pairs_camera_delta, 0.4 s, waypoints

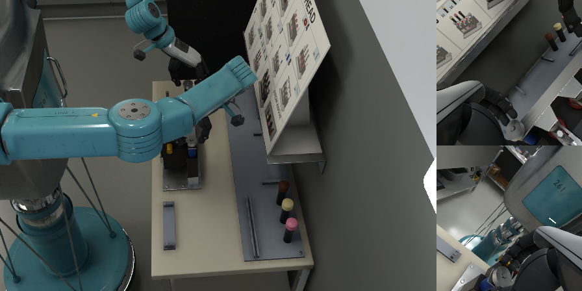R -67 -16 1177, -2 63 77, -100 -1 -2, 36, tips 15 22 124, 24 72 125, 6 72 126. L -84 -172 1308, -2 64 77, -100 -7 3, 35, tips 15 -22 124, 24 -72 126, 6 -71 125. Base. Camera 1075, 2 -64 -77

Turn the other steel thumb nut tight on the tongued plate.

R: position x=+1 y=+0 z=+0 rotation rx=+0.4 ry=-29.7 rz=-36.7 grip=-1 thumb thumb_x=+0 thumb_y=+0 thumb_z=+0 index index_x=+0 index_y=+0 index_z=+0 middle middle_x=+0 middle_y=+1 middle_z=+0 | L: position x=+0 y=+0 z=-1 rotation rx=+1.1 ry=-30.0 rz=-36.9 thumb thumb_x=+0 thumb_y=+0 thumb_z=+0 index index_x=+0 index_y=+0 index_z=+0 middle middle_x=+0 middle_y=+0 middle_z=+0 | base forward=+0 left=+0 turn_left=+0.0
